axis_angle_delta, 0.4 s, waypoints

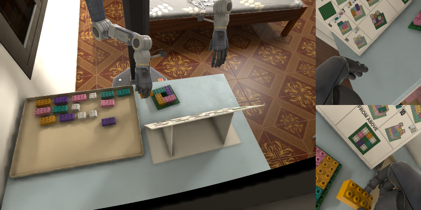R 497 52 75, 6 -20 -98, 96 27 1, 13, tips 15 27 124, 18 67 125, 6 44 64, -10 41 57, -21 40 52. L 303 411 132, 0 0 -100, -100 0 0, 96, tips 15 12 123, 21 -106 124, 4 -106 125, -12 -107 122, -28 -104 102. Base. Camera 1063 81 836, -55 4 -84, 2 100 4

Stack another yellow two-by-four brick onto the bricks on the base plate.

right position: -4.5 7.4 0.0; rotation: 0.01 0.07 1.00 3.7; gripper: 0.0; thumb: 0.5 3.3 -1.3; index: 0.3 -3.1 -1.4; middle: 0.0 0.1 -0.2; ring: -0.1 0.2 -0.1; little: 0.0 0.2 -0.1
left position: 0.0 0.0 0.0; rotation: 0.95 -0.25 -0.19 0.1; thumb: 0.0 0.0 0.0; index: 0.0 0.0 0.0; middle: 0.0 0.0 0.0; ring: 0.0 0.0 0.0
base: 0.0 0.0 0.0
